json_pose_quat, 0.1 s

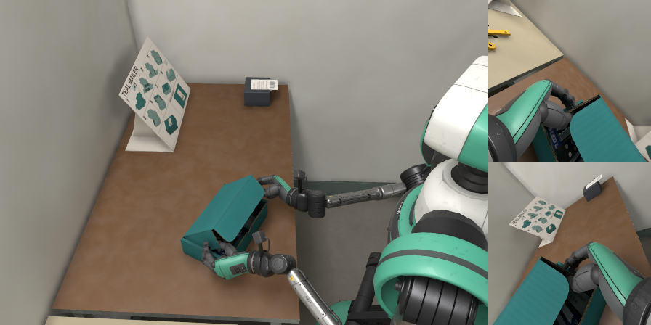R 525 -97 108, 84 45 -30, 42 -89 -16, 6, tips 14 37 123, 24 58 127, 6 59 124, -10 43 56, -22 42 51. L 530 132 105, 84 -45 -30, -42 -89 17, 1, tips 14 -40 123, 25 -54 125, 9 -57 125, -10 -43 56, -22 -42 51. Base. Camera 148 605 1028, 35 -61 -71, -88 -48 -2
{"right": {"position": [0.525, -0.097, 0.108], "rotation": [0.193, -0.795, -0.128, -0.561], "gripper": 0.006, "thumb": [0.014, 0.037, 0.123], "index": [0.024, 0.058, 0.127], "middle": [0.006, 0.059, 0.124], "ring": [-0.010, 0.043, 0.056], "little": [-0.022, 0.042, 0.051]}, "left": {"position": [0.530, 0.132, 0.105], "rotation": [0.193, 0.795, -0.126, 0.561], "gripper": 0.001, "thumb": [0.014, -0.040, 0.123], "index": [0.025, -0.054, 0.125], "middle": [0.009, -0.057, 0.125], "ring": [-0.010, -0.043, 0.056], "little": [-0.022, -0.042, 0.051]}, "base": [0.000, 0.000, 0.000]}

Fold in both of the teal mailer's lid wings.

{"right": {"position": [0.526, -0.095, 0.106], "rotation": [0.198, -0.795, -0.132, -0.558], "gripper": 0.014, "thumb": [0.014, 0.031, 0.123], "index": [0.023, 0.063, 0.127], "middle": [0.006, 0.065, 0.125], "ring": [-0.010, 0.042, 0.057], "little": [-0.021, 0.041, 0.051]}, "left": {"position": [0.530, 0.128, 0.101], "rotation": [0.206, 0.796, -0.135, 0.553], "gripper": 0.000, "thumb": [0.018, -0.060, 0.115], "index": [0.021, -0.040, 0.119], "middle": [0.005, -0.039, 0.115], "ring": [-0.011, -0.043, 0.056], "little": [-0.021, -0.041, 0.051]}, "base": [0.000, 0.000, -0.001]}
